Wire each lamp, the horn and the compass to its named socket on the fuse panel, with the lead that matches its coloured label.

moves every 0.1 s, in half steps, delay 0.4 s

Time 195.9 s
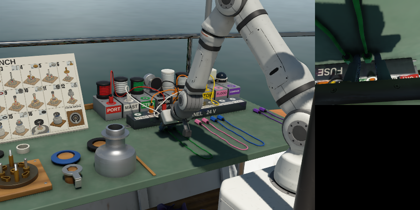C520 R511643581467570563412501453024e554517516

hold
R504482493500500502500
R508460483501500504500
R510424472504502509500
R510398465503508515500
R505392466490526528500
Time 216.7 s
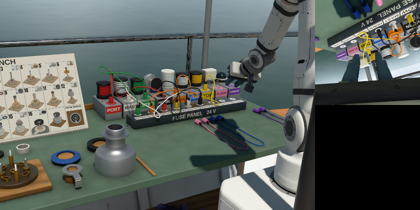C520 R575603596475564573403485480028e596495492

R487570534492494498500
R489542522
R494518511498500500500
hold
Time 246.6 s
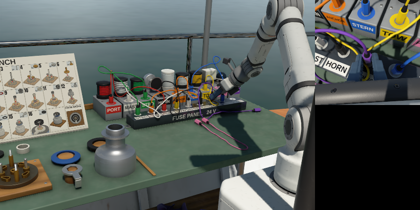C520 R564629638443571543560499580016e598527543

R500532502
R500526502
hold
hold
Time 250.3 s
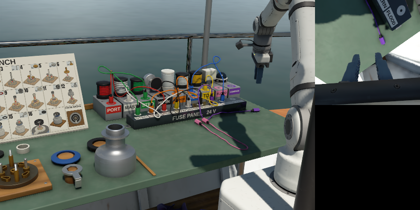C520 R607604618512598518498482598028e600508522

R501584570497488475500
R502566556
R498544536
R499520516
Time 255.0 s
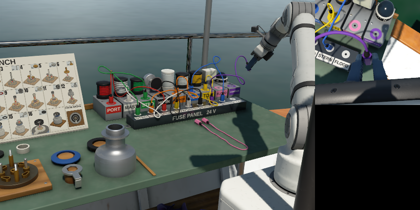C520 R606600661458580543561489579016e613534547

R475534540510498502500
R488516518
hold
hold
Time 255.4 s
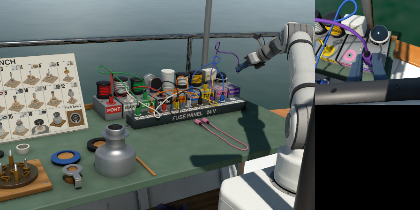C520 R597607678440560553567502574016e615553557

hold
hold
hold
hold
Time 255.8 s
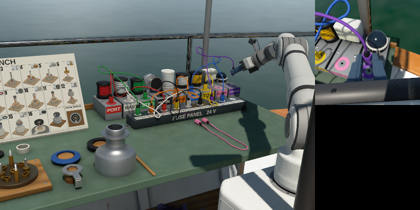C520 R594611683439557555567499575016e614562561

hold
R498522498
R498544498500500498500
R498550498
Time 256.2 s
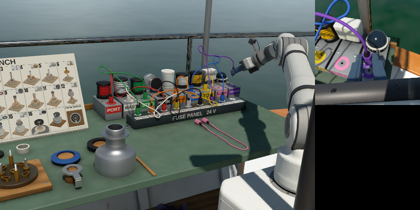C520 R594611683439557555567499575016e614562561

R500536500
R500524498
R500518498
R500516500
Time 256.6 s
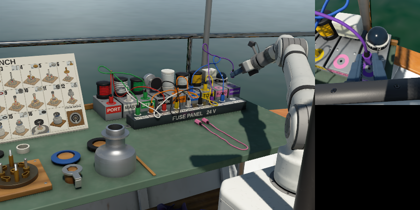C520 R594616683439557555567499575016e614563561

R500516500
R500520500498500500500
R500524498
R500532500
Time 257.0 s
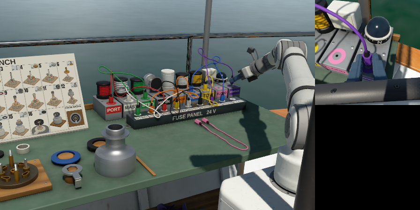C520 R594622683440558555567499575016e614566562

R500538500495500497500
R498538500
R498538500
hold
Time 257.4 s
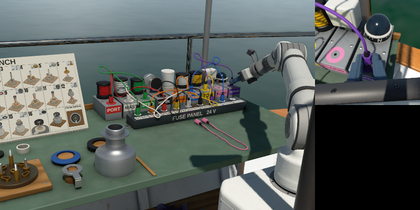C520 R594624683439557556567498575016e614567562

hold
hold
R500514498497500497500
R500500498
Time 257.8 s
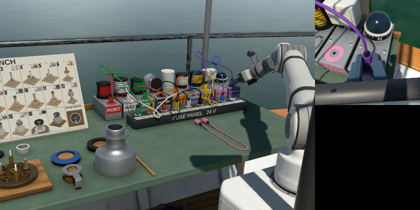C520 R594625683439557556567499575016e614569563

R500498498
R500496498498500500500
hold
hold
R500496498500500500512
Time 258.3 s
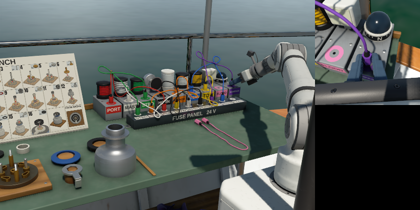C520 R594625683439557555567499574016e614568562

hold
hold
hold
hold
hold
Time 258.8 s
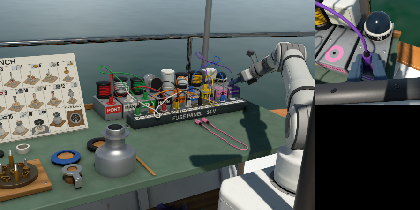C520 R594625683440558555567499574017e614568562

R511490486498500500500
R525480471494504501500
R546458447489508502500
R559446425485510503500
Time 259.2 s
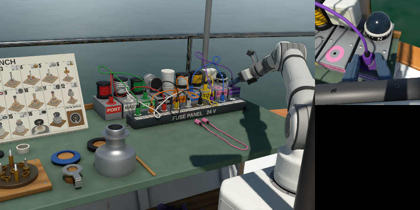C520 R594625683440558555567499574028e614567562

R569438407483512502500
R567438396484510501500
R559440390489508494500
R549444386496502483500
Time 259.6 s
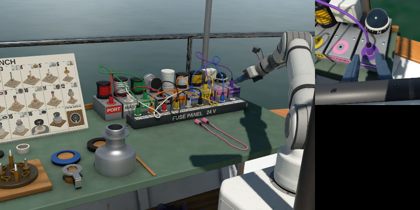C520 R601619675441560554570504572028e616557559

R534450382504490462500
R519458385510478443500
R500472398515468432500
R486482411517460430500
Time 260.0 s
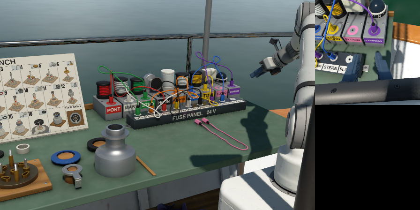C520 R613607653446566553575508566028e621532544

R475492425517452432500
R467498434516448434500
R458504440516446436500
R453510445515444438500
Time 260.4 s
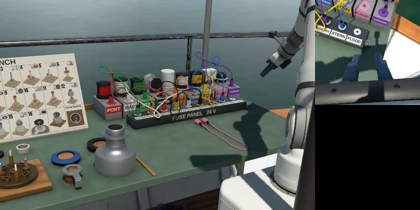C520 R616599630467579552560475576028e615511524

R447514450517440442500
R444518455516438446500
R441520459515438448500
R436524464515436450500
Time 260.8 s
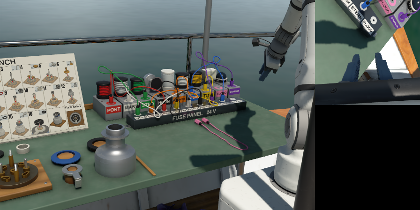C520 R608599617487584553509448585028e606502510

R433528467514434452500
R433532469516434452500
R434532474518436457500
R435530478517438461500
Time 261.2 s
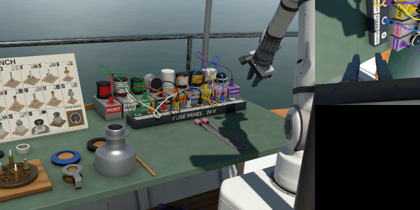C520 R596603608495581559452446569028e600498502

R436532482516438465500
R438534483517438467500
R438538485519438467500
R436542484519438469500
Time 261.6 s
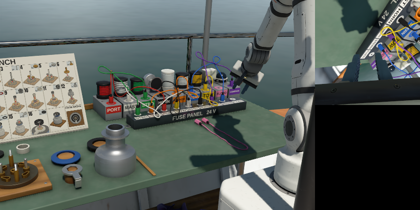C520 R582610602492576565412464531028e595498501

R431554487514442474500
R430562491510450482500
R447556497502470490500
R471540500497488495500
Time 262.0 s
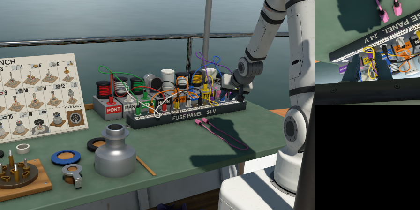C520 R569617599480570568402488484028e591500506

R490520500
hold
hold
hold
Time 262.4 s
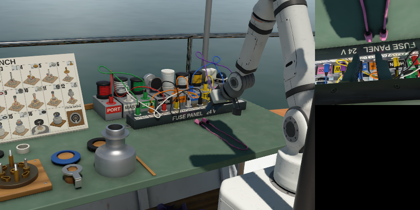C520 R557629598469570564410501456028e586506516

hold
R496514509500496500497
R492528519
R489538524500494500500
R489536522
R493534515
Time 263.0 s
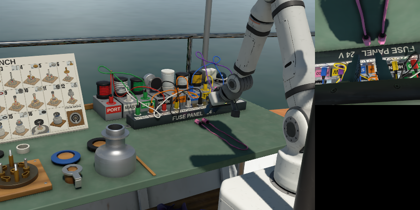C520 R556631598469571564410501456028e585507519

R494534509
R497526503
R500516502
hold
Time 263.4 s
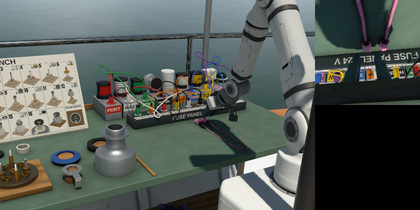C520 R554637602467571562412501452025e583513526

hold
R500500500500498500475
hold
hold
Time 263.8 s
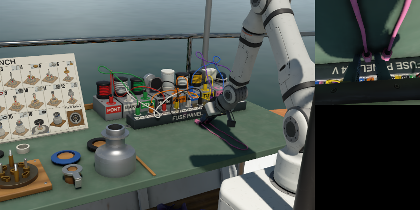C520 R553643604467571563412501452025e582517531

hold
hold
hold
R508486491500502502500
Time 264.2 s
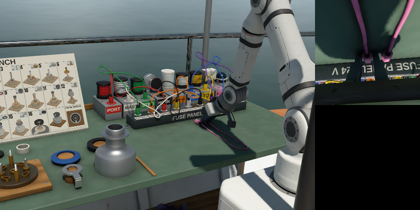C520 R553643604466571562412501452017e582517531

R518472483502502500500
R541448480506494489500
R560434486511484476500
R562438499514470462500
R553454509516458452500
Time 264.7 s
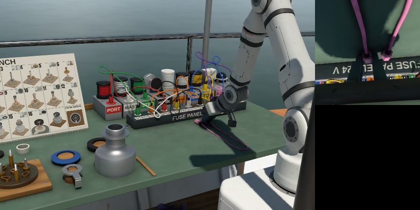C520 R554641603466570562412500452016e582516530

R547466520516450444500
R546468524515450442500
R545470528512452443500
R542472532512452443500
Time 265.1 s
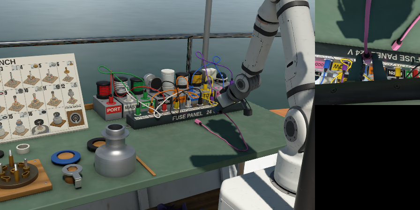C520 R566629600471571564423522440016e589508520

R543476538513452441500
R543476540511452441500
R540478541509452441500
R539480545507452440500
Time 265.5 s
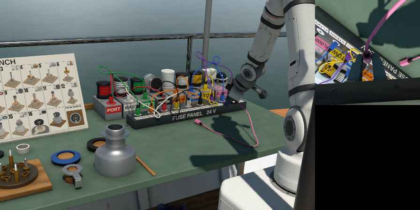C520 R575623605479576561464553423016e593504515

R536482551505452438500
R535484555504450435500
R531484558502448433500
R528488559500448433500
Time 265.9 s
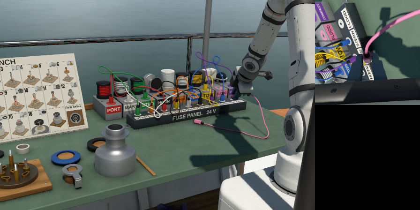C520 R584619614491579561518562423016e594504515

R521492566500450433500
R515498573500452433500
R501506590502460443500
R488512602505472460500
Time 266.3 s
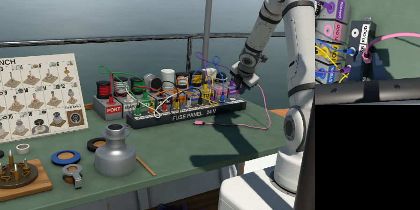C520 R591616625506578562569541441016e594507520

R483516586505484478500
R482512555506494493500
R489504524504498501500
hold
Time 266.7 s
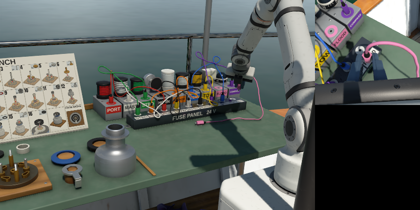C520 R593616642520573565594504467016e591514530

hold
hold
R498500500
hold
